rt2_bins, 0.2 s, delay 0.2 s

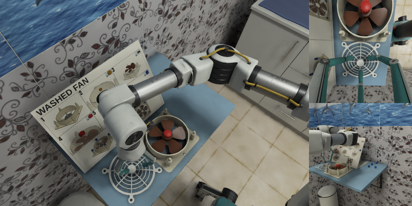R 517 117 68, 0 -1 -100, -79 61 0, 53, tips 0 -33 200, 28 17 199, -28 17 200. Base. Camera 347 270 829, 28 -44 -85, -83 -56 2

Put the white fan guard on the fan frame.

0 128 128 127 128 128 128 177 128 128 128 128 128 128 128 128 128 128 128 128
